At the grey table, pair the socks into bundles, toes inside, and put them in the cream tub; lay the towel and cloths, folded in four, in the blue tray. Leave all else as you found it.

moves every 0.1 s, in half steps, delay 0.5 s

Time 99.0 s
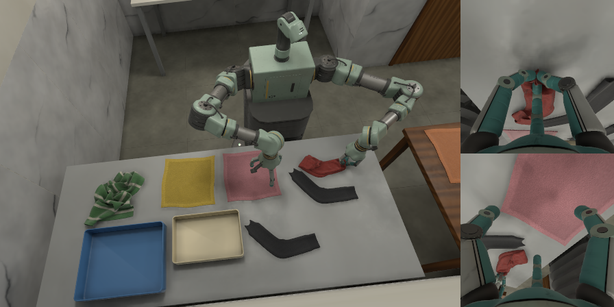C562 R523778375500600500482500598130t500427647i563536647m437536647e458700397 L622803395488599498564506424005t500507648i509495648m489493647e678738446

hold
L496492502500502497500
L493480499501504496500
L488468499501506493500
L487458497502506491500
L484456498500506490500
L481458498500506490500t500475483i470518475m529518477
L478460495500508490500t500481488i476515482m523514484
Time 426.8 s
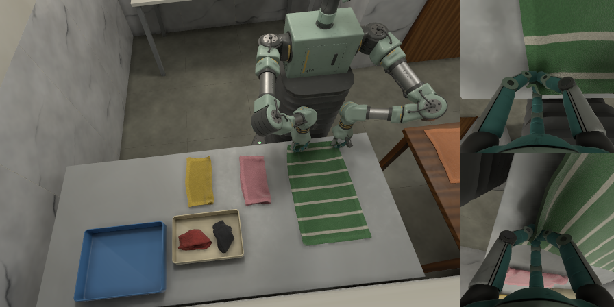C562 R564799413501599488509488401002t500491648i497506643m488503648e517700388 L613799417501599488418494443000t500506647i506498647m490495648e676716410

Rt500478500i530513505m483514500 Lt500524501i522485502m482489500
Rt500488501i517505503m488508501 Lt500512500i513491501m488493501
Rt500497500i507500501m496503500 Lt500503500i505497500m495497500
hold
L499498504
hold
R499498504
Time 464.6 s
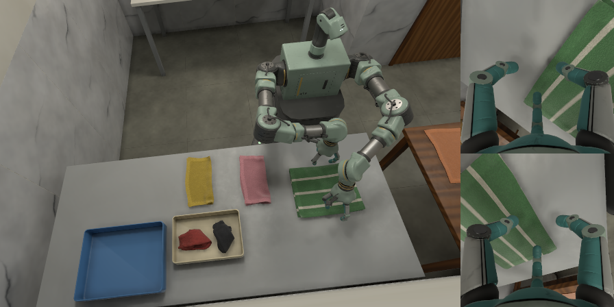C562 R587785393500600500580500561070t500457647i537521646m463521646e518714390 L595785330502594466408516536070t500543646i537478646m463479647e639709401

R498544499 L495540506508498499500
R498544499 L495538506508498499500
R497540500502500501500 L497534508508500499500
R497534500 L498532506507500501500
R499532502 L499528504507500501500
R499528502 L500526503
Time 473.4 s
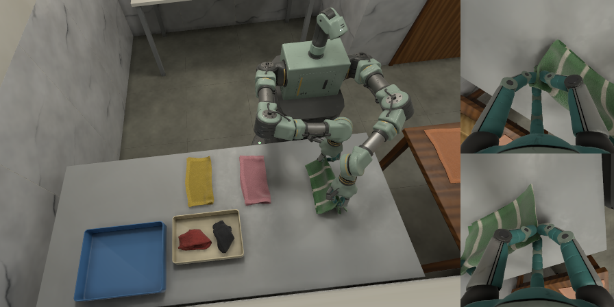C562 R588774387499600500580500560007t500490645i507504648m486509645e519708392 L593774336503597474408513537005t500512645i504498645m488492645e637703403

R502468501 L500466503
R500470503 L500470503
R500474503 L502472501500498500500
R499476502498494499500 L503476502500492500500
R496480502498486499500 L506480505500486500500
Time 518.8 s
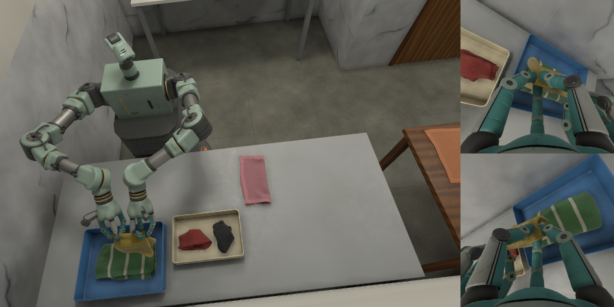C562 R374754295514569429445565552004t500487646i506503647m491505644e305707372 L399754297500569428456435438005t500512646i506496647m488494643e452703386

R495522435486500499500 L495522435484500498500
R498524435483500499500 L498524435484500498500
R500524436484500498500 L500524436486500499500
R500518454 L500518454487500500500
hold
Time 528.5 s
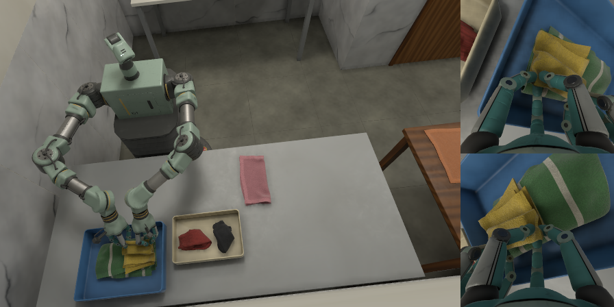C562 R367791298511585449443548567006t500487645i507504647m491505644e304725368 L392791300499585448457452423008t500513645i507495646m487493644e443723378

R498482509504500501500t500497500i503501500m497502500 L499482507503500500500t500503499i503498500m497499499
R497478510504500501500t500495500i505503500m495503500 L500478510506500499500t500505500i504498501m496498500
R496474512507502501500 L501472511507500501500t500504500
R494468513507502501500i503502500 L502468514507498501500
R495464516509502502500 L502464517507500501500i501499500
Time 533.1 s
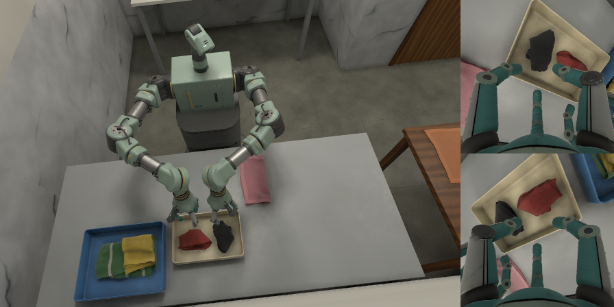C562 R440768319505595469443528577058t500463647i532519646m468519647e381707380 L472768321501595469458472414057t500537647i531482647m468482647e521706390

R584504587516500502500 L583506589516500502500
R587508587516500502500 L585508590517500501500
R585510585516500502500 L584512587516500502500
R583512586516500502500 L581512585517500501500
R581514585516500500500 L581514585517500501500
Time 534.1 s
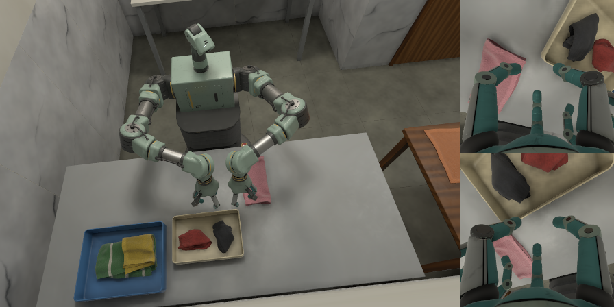C562 R463771342503599483442515580059t500462647i533518646m468519647e396706379 L495771344500598483458484411059t500538647i532481647m467481647e547704401

R579536578513500500500 L578536579513500500500
R571542574513500500500 L567542573513500500500
R561550568511500499500 L558550569513500500500
R550564563510500500500 L543566562510500500500
R537576553 L532576553507500501500
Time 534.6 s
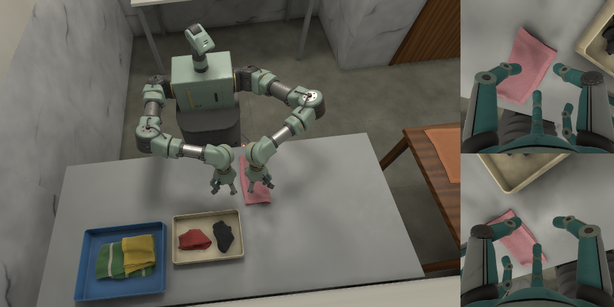C562 R482777359502600492442507581059t500462647i533519646m468519647e411708379 L513777362498600492458492410059t500538647i532481647m467481647e564706412

R524560537504500501500 L519560538506500499500
R511536521503500500500
hold
L498502506
hold
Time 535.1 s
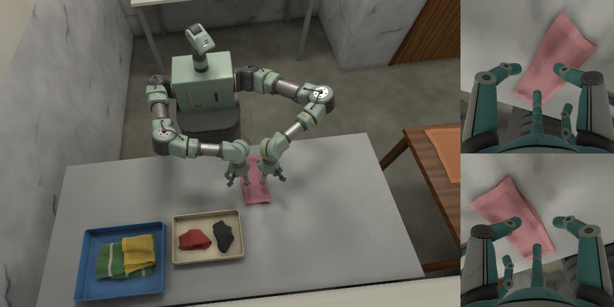C562 R493787371501600499442502582059t500462647i533519646m468519647e422717379 L523787373498600498458497409059t500538647i532481647m467481647e575713420

hold
hold
hold
R497498500 L496498502
R496498499 L494496501
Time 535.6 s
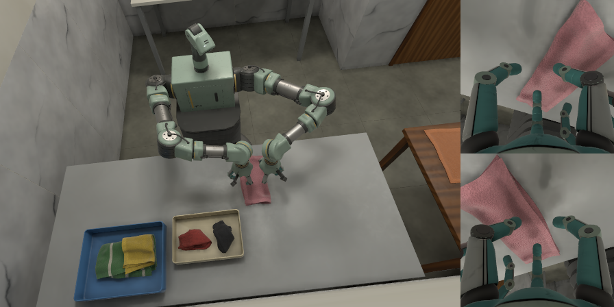C562 R494792373501600500442501582059t500462647i533519646m468519647e424720379 L524792376498600500458499409059t500538647i532481647m467481647e576716421

hold
hold
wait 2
R495510506 L496512502
R490524510 L495526503
R489536511 L493536505
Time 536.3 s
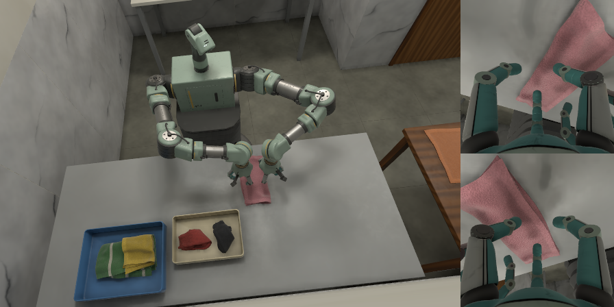C562 R494792373501600500442501582059t500462647i533519646m468519647e424720379 L524792376498600500458499409059t500538647i532481647m467481647e576716421

R489538511 L495536506
R490534510499500502500 L495532506
R491528508 L496528505
R493524505 L496524505
R498520503 L496520502
R499518502 L497518500498500499500
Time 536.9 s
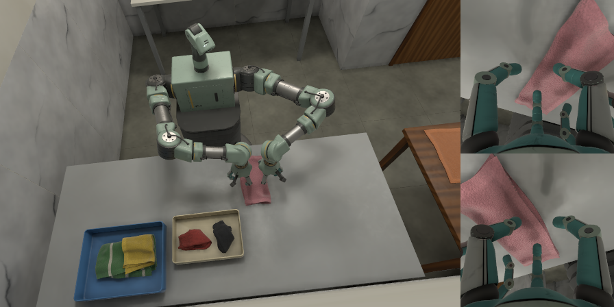C562 R493796374501600500442501582059t500462647i533519646m468519647e423723378 L523796376498600500458499409059t500538647i532481647m467481647e576718420

R499516502 L499516502
R498512503 L499512502
R498510503m499500500 L499510502
Le495500493
R497506500m499501500
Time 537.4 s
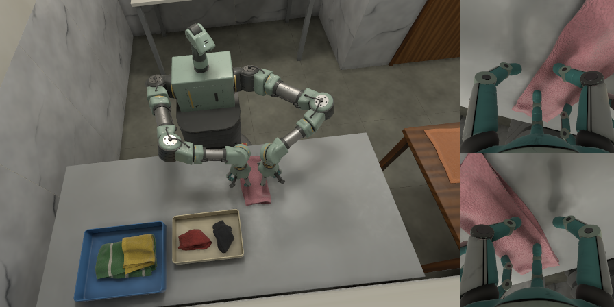C562 R492802375501600500442501582059t500462647i533519646m468519647e423726378 L523802376498600500458499409059t500538647i532481647m467481647e575721419

Rm498501501 L499508502501500498500
Lt500501500
Rm498501501
Lm499502501
Rt500503500i496498500m502499501 Lt500497501i496503500m502503501
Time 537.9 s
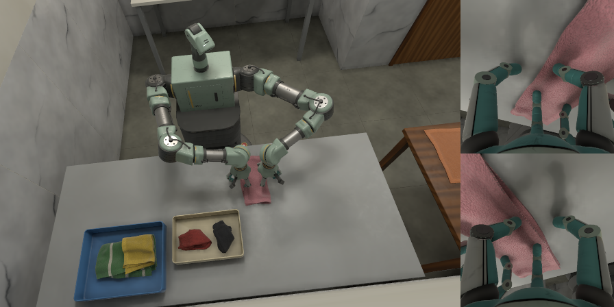C562 R492803375501600499442501582059t500462646i533518646m468518646e423727378 L523803376498600499458499409059t500537646i532481647m468480646e575721418

R499504502t500504500m503498500 Lt500496501i495503500m503503501
R500504503500500500500t500504500i496498500 L498506503500500500500
Rt500504500i496498500m504497500 L498508503t500495500i495503500m504503500
R502504501501500498500t500504500i496498500 L498508503t500494500i495503500m504503500
R502504501t500504500i496498500 L496508502500500500500t500494500i495503500m504503500
R502504501501500498500t500504500i496498500m503498500 L496508502502500501500t500494500i495503500
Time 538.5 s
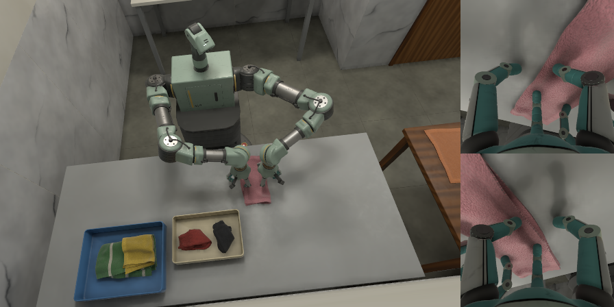C562 R492803375501600500442501581057t500463646i531518646m468519646e423727378 L523803376498600500458499409057t500536647i531482647m468481646e575721418

Rt500504500i496498500 L495508503t500494500i495503500m503503501
R500504503501500498500t500504500i496498500m503498500 L496508505502500501500t500495500i495503500m503503501
R500504503t500504500i496498500m503498501 L496506505t500495500i495503500m503503501
R502504501500500497500t500504500i496498500 L496508502500500500500t500495500i495503499m503504500
R502504501t500504500i496498500m503498500 L496508502499500502500t500495500i495503499m503504500
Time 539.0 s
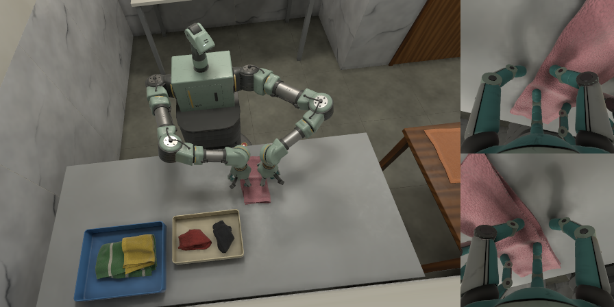C562 R493803375503600500442502581046t500468646i526515646m472516646e423728378 L522803376497600499458498409044t500530647i524486647m473483646e575721418

R502504501t500504500i496498500m503497500 L496508502t500495500i495503500m503504500
R502504501501502498500t500504500i496497500m503497500 L495506503500500503500t500495500m503503500
R503504502t500504500i496497500 Lt500495500i496503500
R502504504501500498500t500504501i496497500m502497501 L495506503t500495500i495503500m503503501
R502504504501500498500t500504501i496498500m502498501 L495506503502500501500t500499500i495503500
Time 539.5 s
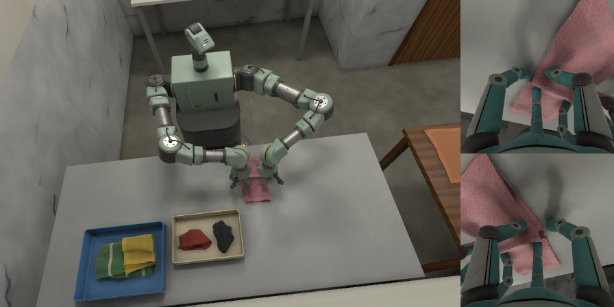C562 R494803375504600500442502581036t500474646i520512646m476515646e423728378 L521803376495600499458497409030t500523647i517490647m477485646e575722418

R502504504500500497500t500504501i495498500m502498501 Lt500501500i495503500m503503501
Rt500505500i495497500m503497501 L495508503502500501500i494503499m503504500
R502504501501500498500t500505500i495497500m503497501 L495508503500500503500i494503499m503504500
R502504501501500498500t500505500i494497499m504497500 Li494504499m503504500
Rt500505500i493496499m505497500 L496506502i494504499m503504500
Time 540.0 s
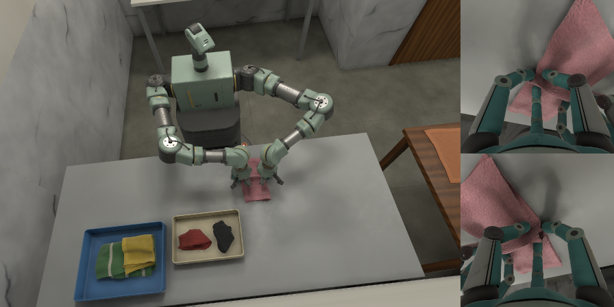C562 R495803375506600500442503582025t500479646i515508647m480512646e423728378 L520803376494600499458496409019t500517647i511494647m481487646e576722419

Rt500506500i493496499m505496500 Lt500499500i496502498m500502500
Rt500502499i495497498m502498499 Lt500491496i487507491m509507495
Rt500510495i484491491m513492493 Lt500483492i478512482m519512488
Rt500519490i474485482m523486486 Lt500479489i472515476m525515483
Rt500524486i469482475m529483480
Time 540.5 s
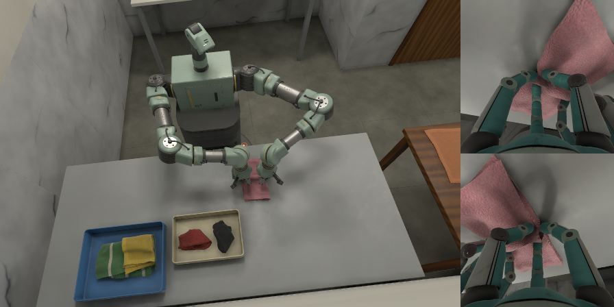C562 R495803375507600500442504582016t500485647i512507648m484510647e423729377 L520803376492600499459496409013t500518646i507497648m484490646e576723419

Rt500522487i470483476m527484481
Lm522513485
hold
hold
R498496503 L499496504
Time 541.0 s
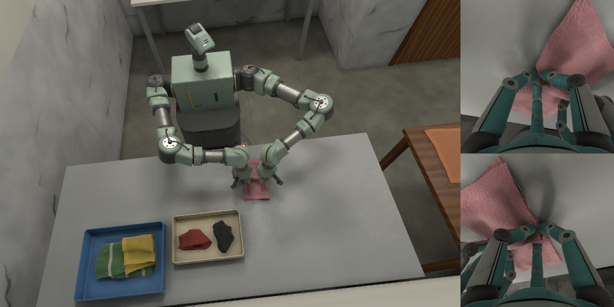C562 R496803375508600500442504582009t500489646i509505648m487508646e422729377 L519803376492600499459495409007t500515645i505498647m488493645e576723419

R498488503 L499488504
R498480503m525485482 L499480504
R498472503 L498472503
R498466503 L498466503
R498464503 L498462503
R496462502 L499460502
R497460500 L499460502
R497458500 L497458500
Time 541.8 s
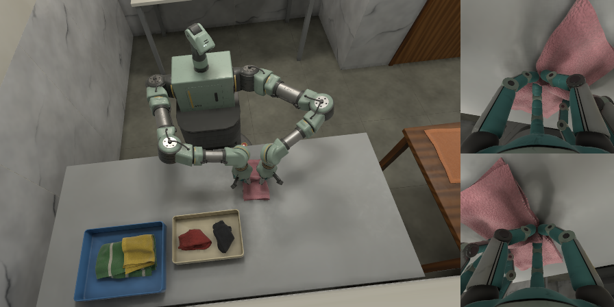C562 R496802375507600500442504582006t500489646i508505647m489507646e422727378 L520802376492600499459496409007t500515645i505498647m488493645e576722419

R499456502 L497458500
R499456502 L497456500
R497454500498500499500 L497454500498500499500
R498450499 L497450500497500500500
R497448498496500499500 L497446500496500499500
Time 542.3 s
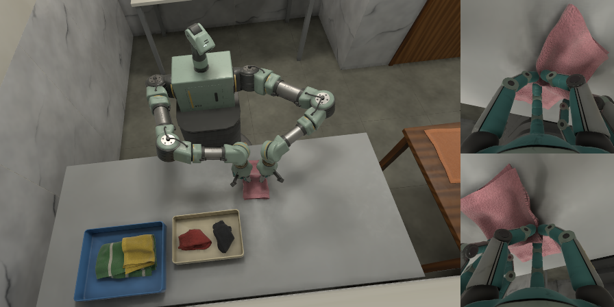C562 R495795375507600500442504582006t500489646i507505647m489507646e422723378 L520795376492600499458496409007t500515645i505498647m488493645e576718421

R497444498 L496444499
R495442496496500499500 L497442498496500499500
R495440496496500499500 L495440496
R495438493 L497438495496500499500
R496436492496500499500 L495436493
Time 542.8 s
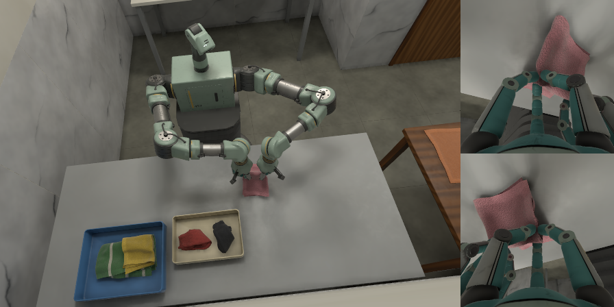C562 R495787375508600500442505582006t500489646i507505647m489507646e421717379 L520787376492600498458495409007t500515645i505498647m488493645e576714422

R495438493 L494438495497500500500
R497452495 L495452496497500500500
hold
hold
hold
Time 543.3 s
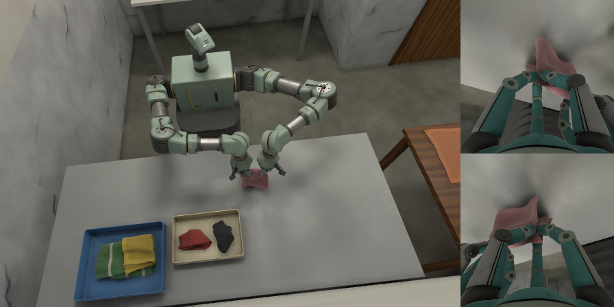C562 R495776373508600497442507581006t500489646i507505647m489507646e420709381 L519776375492600495458493409007t500515645i505498647m488493645e576708424

hold
hold
hold
hold
hold
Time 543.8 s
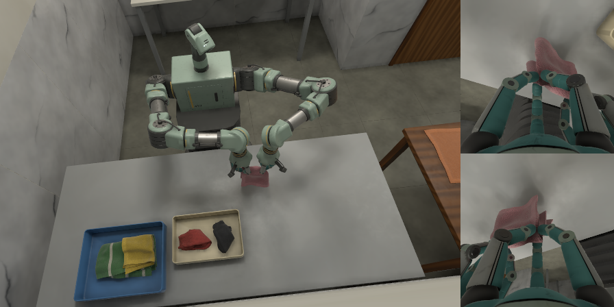C562 R495769372508600496443508581006t500489646i507505647m489507646e420706382 L519769374492600494458491410007t500515645i505498647m488493645e575706425

hold
hold
B500499500
B500493500
B500484500
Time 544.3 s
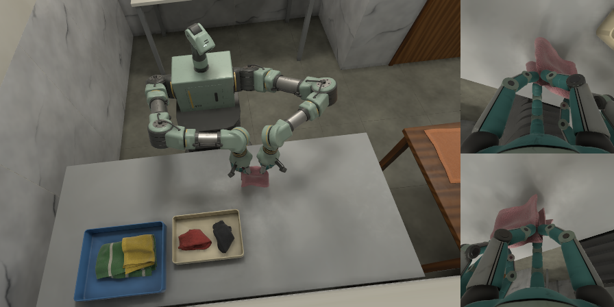C562 R495769372508600496443508581006t500489646i507505647m489507646e420706382 L519769374492600494458491410007t500515645i505498647m488493645e575706425

B500474500
B500465500
B500456500
B500449499
B500443499
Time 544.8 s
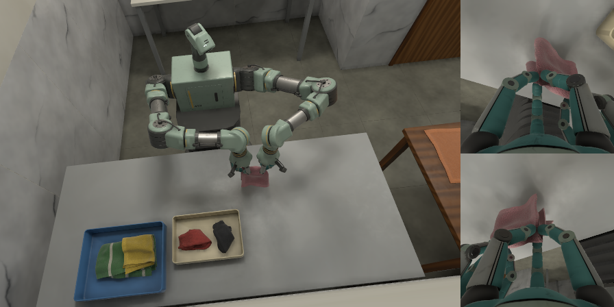C562 R494769372508600496442508581006t500489646i507505647m489507646e417706381 L518769374492599494458491410007t500515645i505498647m488493645e572706424

B500438500
B500434500
B500431500
B500430499
B500431500
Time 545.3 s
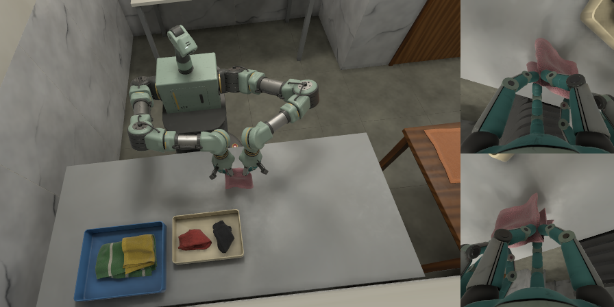C562 R471769370508600496443508582006t500489646i507505647m489507646e392705379 L495769372492600494458491410007t500515645i505498647m488493645e548706422

B500433500
B500437500
L500498503 B500442499
B500448499
B500454500
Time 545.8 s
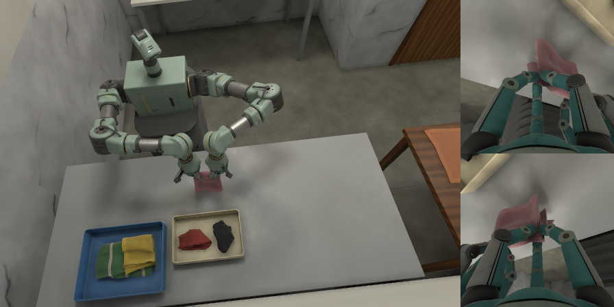C562 R434769366508600496443508582006t500489646i507505647m489507645e356706376 L458769368492600494458491410007t500515645i505498647m488493645e511706419

B500463500
B500472500
B500482500
B500492500
hold
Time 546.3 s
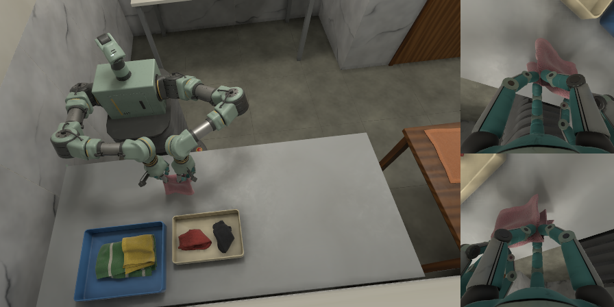C562 R403769363508600496443508582006t500489646i507505647m489507646e326706373 L427769365492600494458491410007t500515645i505498647m488493645e481706416

hold
B500500500
hold
R484490495497500498500 L484490495496500499500
R474478482491500498500 L472478483491500498500
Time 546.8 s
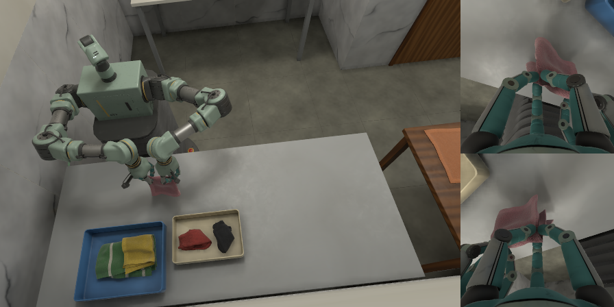C562 R391769362508600496443508582006t500489646i507505647m489507646e317706373 L415769364493600494458492410007t500515645i505498647m488493645e473706415

R464468471486500499500 L464468471486500499500
R456462462483500499500 L456462462484500498500
R451460459483500499500 L454460458483500499500
R451460456483500499500 L451460456481498498500i473515477
R449462455481500498500 L452462454481498498500
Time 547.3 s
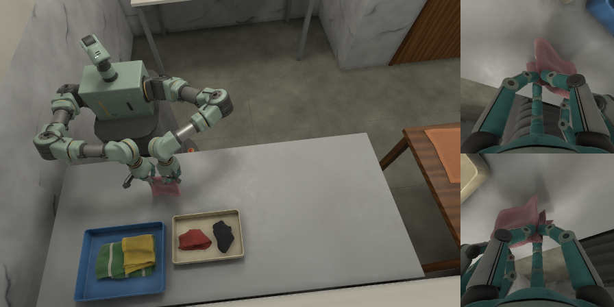C562 R391768362508600495443509582006t500489646i507505647m489507645e316705372 L415768364492599493458491410007t500515645i505498647m488493645e472705414

R452466454481500498500 L452466454481500498500
R450468453481500498500 L453468453481500498500
R453472453481498498500 L453472453480500499500
R452476452481498498500 L452476452480500499500
R453480450481500498500 L452480452481500498500
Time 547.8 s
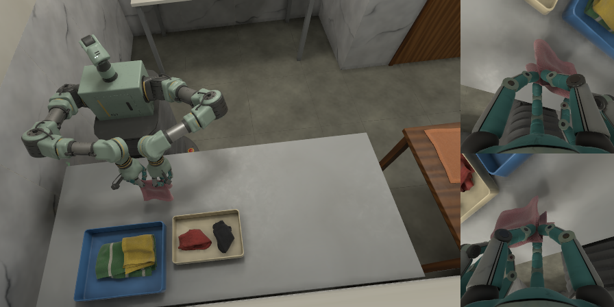C562 R383762354509598484443518580006t500489646i507505647m489506645e307699373 L407762356493598483458482411007t500515645i505498647m488493644e465701409

R451484449480500499500 L451484449481500498500
R453488447480500499500 L451488449481500498500
R451490446480500499500 L453490447480500499500
R451492446481500498500 L451492446480500499500
R448492443481500498500 L448492443480500499500
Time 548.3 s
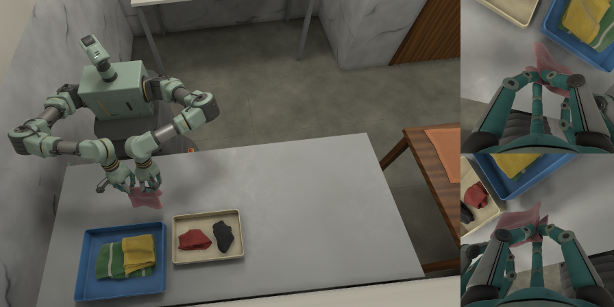C562 R374756344511596472443529577006t500489646i507505647m489506645e298696374 L399756346494595471458471414007t500515646i505498647m488493644e458698403

R446494442481500498500 L446492442481500498500
R445494441481500498500 L446494442481500498500
R448494441481500498500 L448494441480500497500
R448494441481500498500 L449494439480500497500
R449494439481500498500 L449494439481500498500
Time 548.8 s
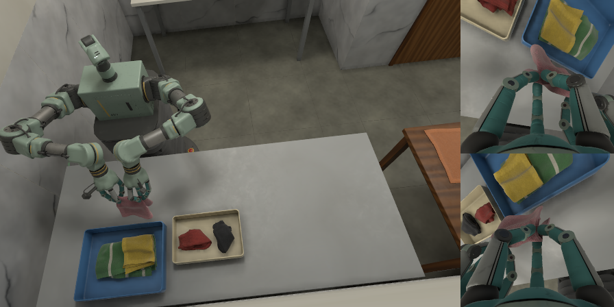C562 R365754333511591460443539573006t500489646i507505647m489506645e290696374 L390755335495591459458461418007t500516646i505498647m488494644e450698397

R452494439481500498500 L452494439480500499500
R453494437481500498500 L454494438480500499500
R457496438480500499500 L457496438480500499500
R461496436480500499500 L461498436481500498500
R466498437480500499500i473484478 L466498437480500497500
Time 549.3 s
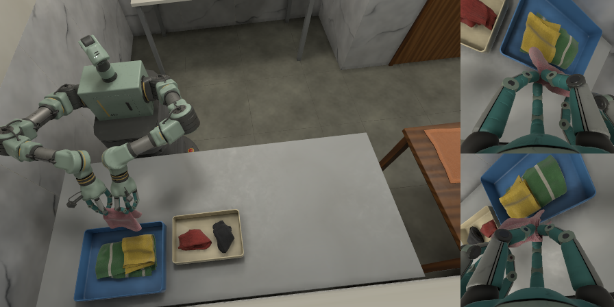C562 R355754320512585450444548567005t500488647i507504647m489506645e281698374 L379754322497585448457452424007t500516646i505498647m488494644e439699390

R470498438481500498500 L471496436480500497500
R474498439481500498500 L474498439480500499500
R478500437481500498500 L480500438480500499500
R481502437481500498500 L483502438481500498500
R484506436481500498500 L486506438481500498500
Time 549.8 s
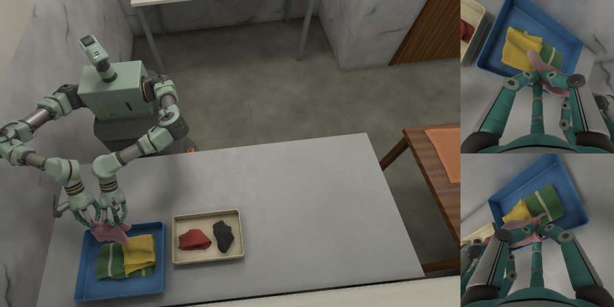C562 R346753306513578438444557560005t500488647i507504647m489505645e275701373 L370753308498578437457443431007t500516646i505499647m488494644e429701385

R484510436481500498500 L484508436481500498500
R486512438481500498500 L487512436481500498500
R487516436481500498500 L487516436481500498500
R488518434481500498500m523488484 L490518436483500499500
R491520434483500499500 L492520435483500499500
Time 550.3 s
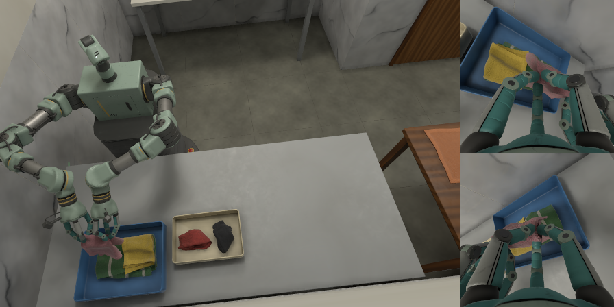C562 R342753294514570430445564553005t500488647i507504647m489505645e273707372 L366753296499570429456436437007t500516646i505499647m488494644e422706381

R494522434483500499500 L495522435481500498500
R497522433481500498500 L495524435481500498500
R499524433481500498500 L498524435481500498500
R501520444484500498500 L499522446486500499500
L502512466490500500500
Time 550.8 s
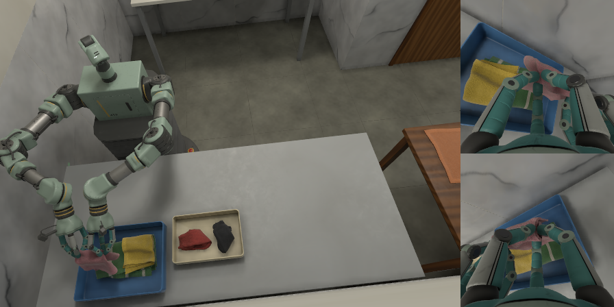C562 R339757281515561423446571545005t500488647i507504647m489505644e275715369 L363756283499562421455429445007t500516646i505499647m488494643e414714377

R501504486
R501498498
L502496504497500500500
hold
hold
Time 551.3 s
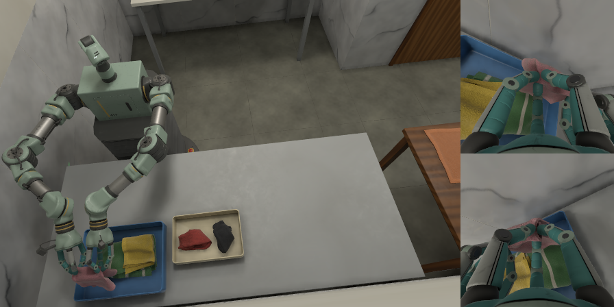C562 R338762267516552416446576537005t500488647i507504647m489505644e279723367 L363762269500553415455424453006t500516646i505499647m488495643e406723375

hold
hold
hold
R502496507 L503496505
L505496507
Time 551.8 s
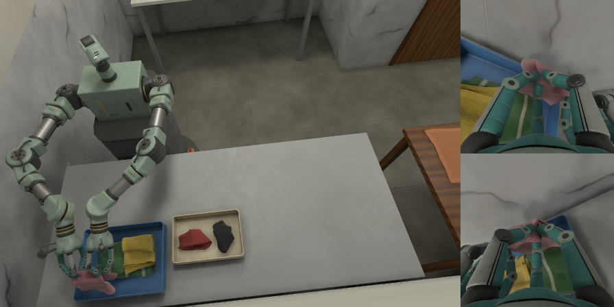C562 R338762266516551416447576536005t500488647i507504647m489505644e280724366 L363762268500551414455424454006t500516646i505499647m488495643e406724375

hold
R502496504
hold
hold
hold
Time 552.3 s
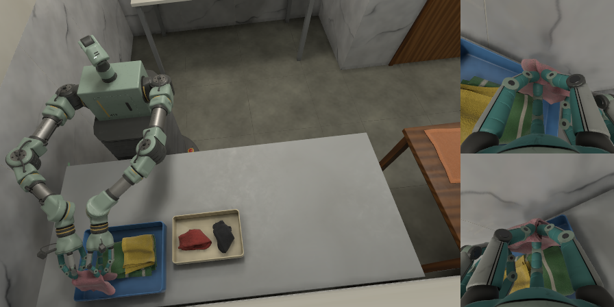C562 R339762266516551416447576536005t500488647i507504647m489505644e280724366 L363762268500551414455424454006t500516646i505499647m488495643e406724375

hold
R501510493497500500500 L499510494496500499500
R500524484493500499500 L500522484493500499500
R499534479490500500500 L498534480491500498500
R498534480488500499500 L499536482488500499500
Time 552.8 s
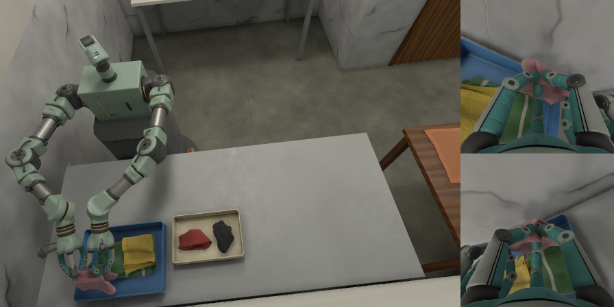C562 R339762266516551416447576536005t500488647i507504647m489505644e280724366 L363762268500551414455424454006t500516646i505499647m488495643e407724375

R500530487488500499500 L500530487488500499500
R501524496490500500500 L501526496488500499500
R501520506 L501518506494500501500
R499514514499500502500 L500514516500500500500
R499510524504500501500 L500510526504500501500
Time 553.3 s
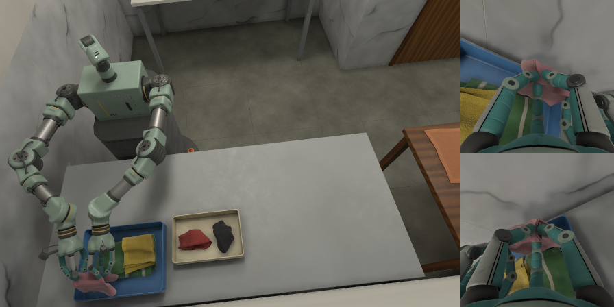C562 R339765263516549414447577534005t500488647i507504647m489505644e281729366 L363765266500549413454422456006t500516646i505499647m488495643e404729374

R497506533507500501500e489490501 L498506534507500501500e513486503
R496504543507500501500 L498504544507500501500
R494504549507500501500 L497504549507500501500
R496504550507500501500 L497504552507500501500
R496506548507500501500 L497506549507500501500
